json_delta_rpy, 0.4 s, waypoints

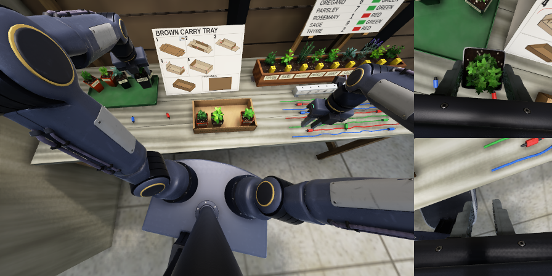R 359 -336 162, -1 0 -100, 0 -100 0, 26. L 457 381 203, 31 15 -94, 44 -90 0, 54. Base. Camera 29 10 641, 38 7 -92, 18 -98 0

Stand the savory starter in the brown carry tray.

{"right": {"position": {"x": 0.1, "y": -0.2, "z": 0.2}, "rotation": {"roll": 0.0, "pitch": -0.1, "yaw": 0.0}}, "left": {"position": {"x": -5.1, "y": -166.3, "z": -1.1}, "rotation": {"roll": 0.1, "pitch": -0.1, "yaw": -4.7}, "grip": 0.41}, "base": {"forward": 0.0, "left": -0.2, "turn_left": 0.0}}
